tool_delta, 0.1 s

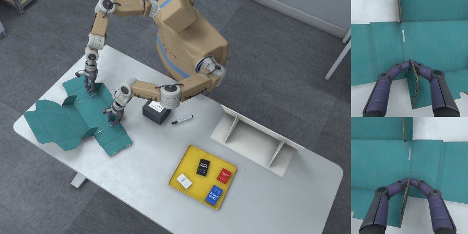R -397 1559 1117, -17 93 -32, -60 16 78, 0, tips 0 -7 145, 0 6 145. L -257 1557 924, -36 93 -4, -51 -16 84, 0, tips 0 8 145, 0 -5 145. Base. Camera 1602, 5 85 52, 100 -5 0

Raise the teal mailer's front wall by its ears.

R504503518500501500500t500522487i500468479 L503496520500500500500t500477487i500529482 B500500500
